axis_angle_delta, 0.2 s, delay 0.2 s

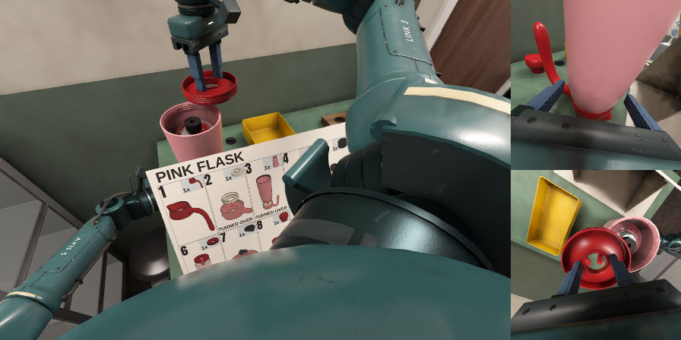R 444 -359 323, -1 -1 -100, -18 98 0, 51. L 442 -257 69, -18 -96 -21, -98 19 -1, 110. Base. Head -51 48. Camera 78 -61 543, 42 -52 -75, -78 -62 0

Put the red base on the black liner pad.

right position: 0.0 0.0 0.0; gripper: 4.1
left position: -0.4 -2.6 0.9; rotation: 0.12 -0.90 0.41 0.1
base: 0.0 0.0 0.0
